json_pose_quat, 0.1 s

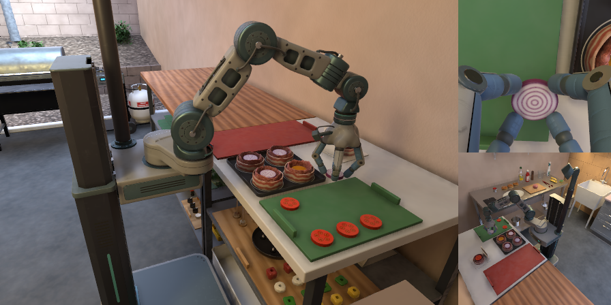R 519 -288 74, 0 -1 -100, 67 74 0, 46, tips 0 -33 157, 33 0 157, 0 33 157, -33 0 157. Base. Camera -99 -903 527, 35 83 -44, 92 -39 1
{"arm": {"position": [0.519, -0.288, 0.074], "rotation": [0.004, 0.361, 0.933, -0.004], "gripper": 0.046, "thumb": [0.000, -0.033, 0.157], "index": [0.033, 0.000, 0.157], "middle": [0.000, 0.033, 0.157], "ring": [-0.033, 0.000, 0.157]}, "base": [0.000, 0.000, 0.000]}

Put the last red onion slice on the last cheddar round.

{"arm": {"position": [0.501, -0.236, 0.074], "rotation": [0.000, 0.368, 0.930, -0.002], "gripper": 0.032, "thumb": [0.000, -0.028, 0.155], "index": [0.024, 0.000, 0.154], "middle": [0.000, 0.024, 0.154], "ring": [-0.025, 0.000, 0.154]}}
